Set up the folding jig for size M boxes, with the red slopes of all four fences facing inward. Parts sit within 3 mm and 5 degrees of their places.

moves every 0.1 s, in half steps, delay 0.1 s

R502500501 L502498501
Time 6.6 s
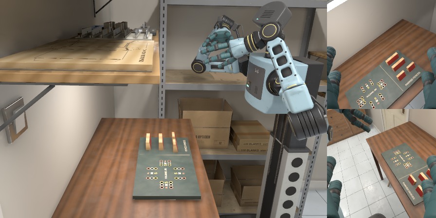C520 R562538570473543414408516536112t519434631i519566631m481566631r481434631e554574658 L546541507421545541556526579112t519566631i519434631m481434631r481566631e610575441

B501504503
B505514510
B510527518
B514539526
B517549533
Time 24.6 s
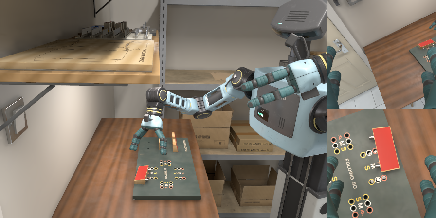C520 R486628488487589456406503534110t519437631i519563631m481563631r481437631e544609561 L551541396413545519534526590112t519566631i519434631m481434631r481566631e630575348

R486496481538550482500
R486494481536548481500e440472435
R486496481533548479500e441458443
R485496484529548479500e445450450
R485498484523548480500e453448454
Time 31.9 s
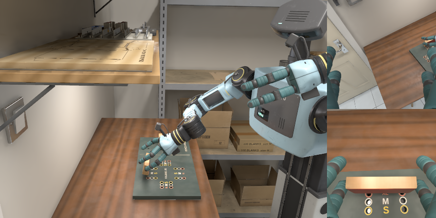C520 R486632481415553499499501600088t519448631i519552631m481554631r481446631e544611558 L551541396413545519534526590112t519566631i519434631m481434631r481566631e630575348

R521508508499498544500m500489501e570548510
R519510507500498542500r500512501e581552505
R517510507500498535500m500488500e586550501
R512508507501498525500r500513501e570538497
R508504506501500516500m500487501e548524498
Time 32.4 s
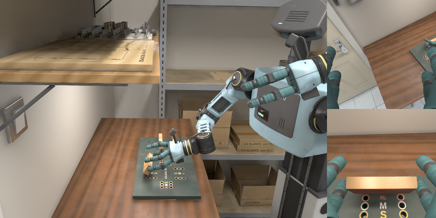C520 R490634482403525497497501600088t519448631i519552631m481554631r481446631e560622559 L551541396413545519534526590112t519566631i519434631m481434631r481566631e630575348

R504502505
Rr500513501
Rm500486501
Rm500486502r500514501
hold
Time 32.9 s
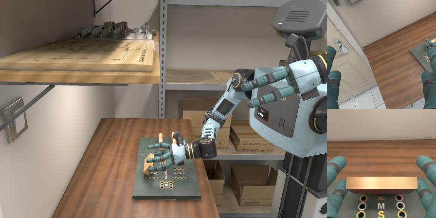C520 R490634483402520497497500600088t519448631i519552631m481554631r481447631e563623558 L551541396413545519534526590112t519566631i519434631m481434631r481566631e630575348

Rm500485502
R502498501499500498500
R501498502501500496500m500484502e511506497
R499498502500500487500r500515501e520512492
R498498501499498477500e524516484
R498498501500498466500e526522475
R496496501500500460500m500483501e524524463
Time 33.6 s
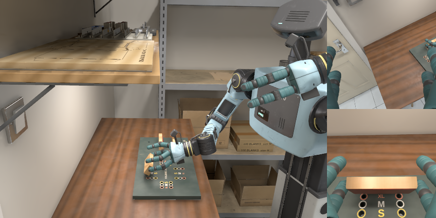C520 R490634482406533496496501600088t519448631i519552631m481554631r481447631e567626556 L551541396413545519534526590112t519566631i519434631m481434631r481566631e630575348

R494496502502500458500
R496498501501498456500
R496500501503498455500r500516501
R496498499502498458500m500483501r500516502
R496498499501498462500m500482501r500517502
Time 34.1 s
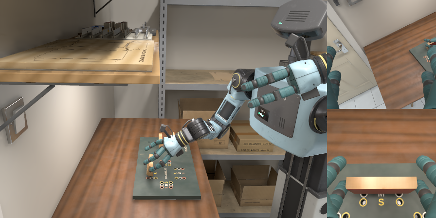C520 R489635482422563497496500600088t519448631i519552631m481553631r481446631e565628547 L551541396413545519534526590112t519566631i519434631m481434631r481566631e630575348

R498498501500498466500
R499500502501500477500
R501500502500500487500r500518501
hold
hold
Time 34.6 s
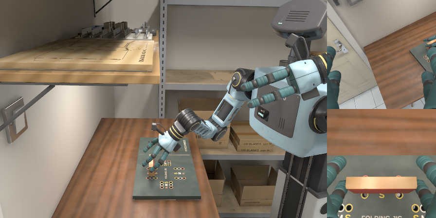C520 R488635482434575496495500600088t519448631i519552631m481553631r481446631e561628542 L551541396413545519534526590112t519566631i519434631m481434631r481566631e630575348

Rm500481501r500519501
R501498502
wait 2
R501502502501502498500r500520501
R501506502
R501510502
R502510501m500480502
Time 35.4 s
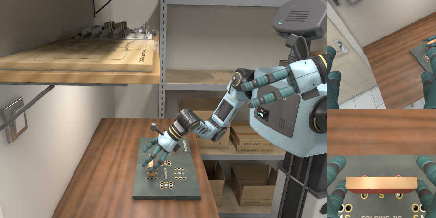C520 R488636482434575498496500600088t519448631i519552631m481553631r481446631e561628542 L551541396413545519534526590112t519566631i519434631m481434631r481566631e630575348

R503510503r500521501
R503508503
R501508502
R501508502m500479501
R501510502
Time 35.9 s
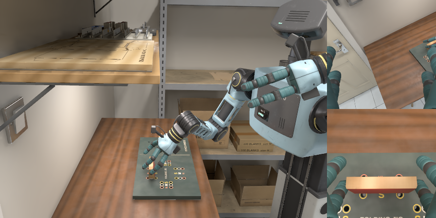C520 R488638482434575498496500600088t519448631i519552631m481553631r481446631e562629542 L551541396413545519534526590112t519566631i519434631m481434631r481566631e630575348

R501510502r500522501
hold
hold
hold
Rm500478500r500523500
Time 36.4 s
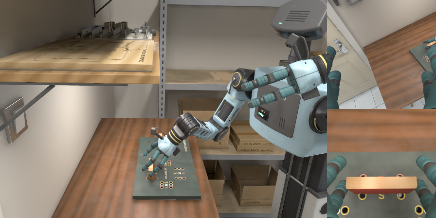C520 R488640482434575498496500600088t519448631i519552631m481553631r481447631e562629542 L551541396413545519534526590112t519566631i519434631m481434631r481566631e630575348

R501500502500500500500
Rt500494500i500507500m500484502r500517502
Rt500491500i500509500m500488504r500513504
Rm500490504r500511504
Rm500491504r500510504
Rm500492503r500509503
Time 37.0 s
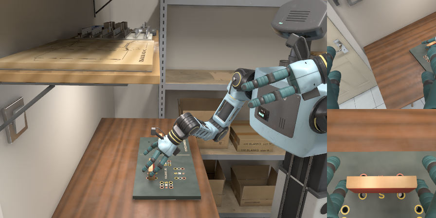C520 R489640482434576498496499600106t519439631i519561631m481555633r481446633e562629542 L551541396413545519534526590112t519566631i519434631m481434631r481566631e630575348

Rm500493502r500508502
Rt500498500i500502500m500496502r500504502
Rm500497501r500502502
Rm500499501r500501501
Rm500500501r500500501
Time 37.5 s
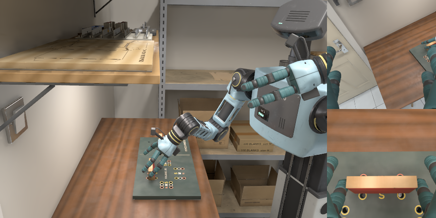C520 R488640482435576498496500600110t519437631i519563631m481556634r481444634e562629542 L551541396413545519534526590112t519566631i519434631m481434631r481566631e630575348

Rm500501499r500499499
Rm500502499r500498499
Rm500503498r500497498
Rm500505498r500495498
R503498503m500505498r500495498
R503494503
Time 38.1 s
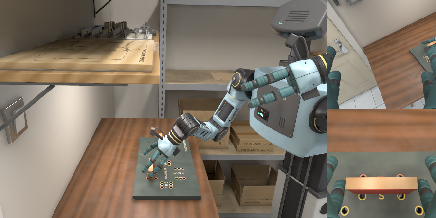C520 R488640482434576498496500600110t519437631i519563631m481560632r481440632e562629542 L551541396413545519534526590112t519566631i519434631m481434631r481566631e630575348

R502488501
R501470502e482496495
R501448502e474492489
R503426503500496500500e466488485
R506412505500492500500t500506500i500493500m500494500r500505500e463486482
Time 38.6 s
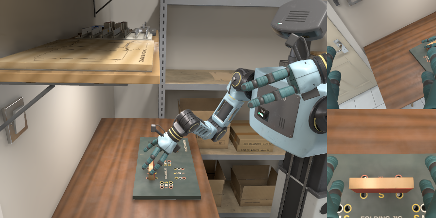C520 R488633482434575498496500600110t519437631i519563631m481562631r481438631e559628541 L551541396413545519534526590112t519566631i519434631m481434631r481566631e630575348

R511416507500478500500t500512500i500487500m500488500r500511500e468486497
R516426510500464500500t500512500i500487500r500511500e478486517
R521450514500450500500t500511500i500488500m500489500r500511500e496488543
R524472518501442502500t500511500i500488500m500489500r500510500
R527488519501438502500t500511500i500488500m500489500r500511500
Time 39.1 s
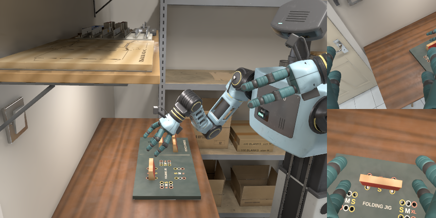C520 R491618483437576482471500596081t519451631i519548631m481549631r481450632e556625546 L551541396413545519534526590112t519566631i519434631m481434631r481566631e630575348

R526496517500436500500t500511500i500488500m500489500r500511500
R526498515500436500500t500511500i500488500m500489500r500511500
R526500515498436501500t500512500i500488500m500489500r500511500
R526500515498436501500t500505500i500495500m500489500r500511500
R526500515498436501500t500505500i500495500m500495500r500505500
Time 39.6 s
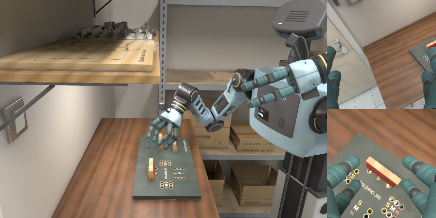C520 R497617486453575453429499570046t519469631i519531631m481533632r481466632e562622559 L551541396413545519534526590112t519566631i519434631m481434631r481566631e630575348

R524498516498436501500t500503500i500497500m500495500r500506500
R526500515500436500500t500506499i500493499m500494499r500507499
R525500513500436500500t500501499i500499499m500498499r500502499
R525500513500438500500i500499500r500501500
R522498512499442498500t500499500m500501500r500499500
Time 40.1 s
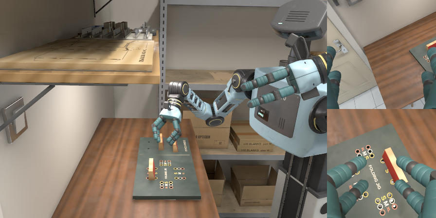C520 R503617489478575437405499532036t519474631i519526631m481526631r481474631e562619565 L551541396413545519534526590112t519566631i519434631m481434631r481566631e630575348

R518498511499450498500
R513500509500464500500
R510500505500478500500
hold
hold
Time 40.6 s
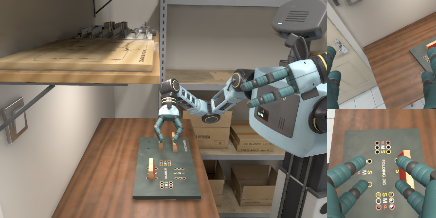C520 R507617491502574433400500497037t519473631i519527631m481527631r481473631e558616566 L551541396413545519534526590112t519566631i519434631m481434631r481566631e630575348

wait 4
R502500499
hold
hold
hold
B500499500
B497493499
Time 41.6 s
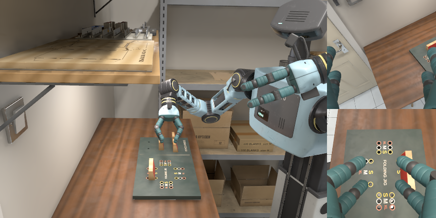C520 R507617490502574433400500496037t519473631i519527631m481527631r481473631e558616566 L551541396413545519534526590112t519566631i519434631m481434631r481566631e630575348

B491481496
B485468493
R503500516 B481457491
B478450490
B476446490
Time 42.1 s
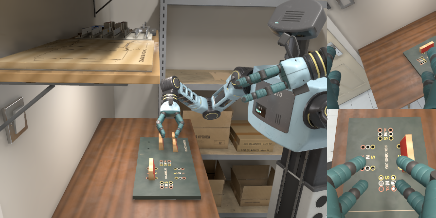C520 R509617510501575433400500499037t519473631i519527631m481527631r481473631e563616588 L551541414413545521536526590112t519566631i519434631m481434631r481566631e628574368

B476447490
B478452490
B481460491
B486471494
B493483497
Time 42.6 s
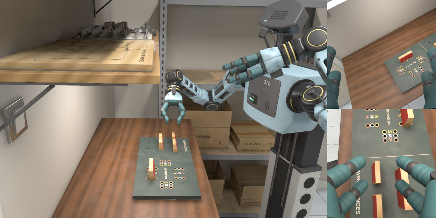C520 R513617543498574433400500502037t519473631i519527631m481527631r481473631e568616615 L551541447414546524539526588112t519566631i519434631m481434631r481566631e627575394

hold
hold
hold
hold
hold
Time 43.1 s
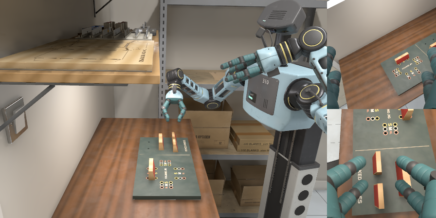C520 R512617544498575433400500503037t519473631i519527631m481527631r481473631e568616617 L551541447414546525539526588112t519566631i519434631m481434631r481566631e627575396

hold
hold
hold
hold
hold
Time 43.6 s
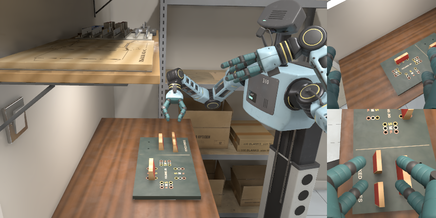C520 R513617545498574433400500503037t519473631i519527631m481527631r481473631e568616617 L551541448414546525539526588112t519566631i519434631m481434631r481566631e627575396

hold
hold
R501500502
R496502499500498506500
R485504498501496518500
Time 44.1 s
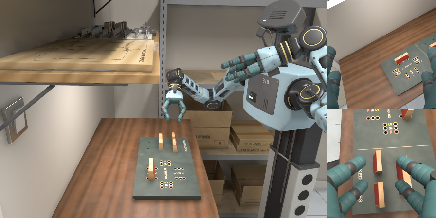C520 R513617545498574433400500503037t519473631i519527631m481527631r481473631e568616617 L551541449414545525539526588112t519566631i519434631m481434631r481566631e627575396

R470506499504494534500e503492511
R456508499507490550500e504486520
R442508501512484567500e507482523
R430506503517476585500e509482524
R422498505526468601500e511478528
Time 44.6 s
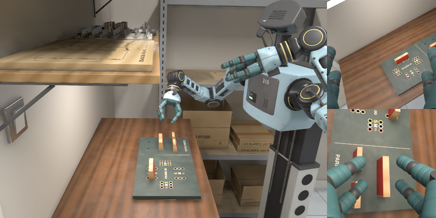C520 R503619545478574436406466493037t519473631i519527631m481527631r481473631e570613621 L551541448414545525539526588112t519566631i519434631m481434631r481566631e627575396

R420488504537460616500e510474533
R423476500550450631500e510468534
R436460494564442643500
R452444487576436655500
R469420480589434668500e513460536
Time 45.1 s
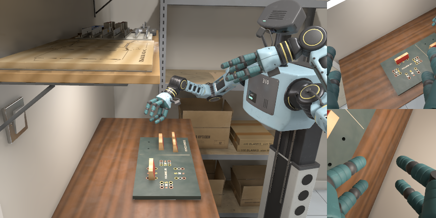C520 R486615545440556443469418452037t519473631i519527631m481527631r481473631e571608627 L551541448414545525539526588112t519566631i519434631m481434631r481566631e627575396

R484392476601438687500e510462533
R504362478613444706500e508464527
R530352476619452719500
R563372473622456722500
R592422466621456718500
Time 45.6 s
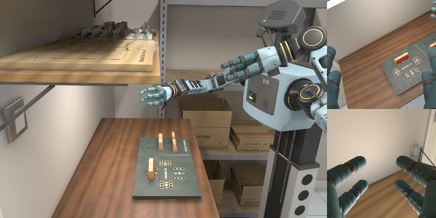C520 R482589540428498431567520429037t519473631i519527631m481527631r481473631e573598634 L551541448414545525539526588112t519566631i519434631m481434631r481566631e627575396

R610482464620454708500
R613542474618448694500
R601588494612442677500
R582620521608436657500
R560632547601434634500e497474509
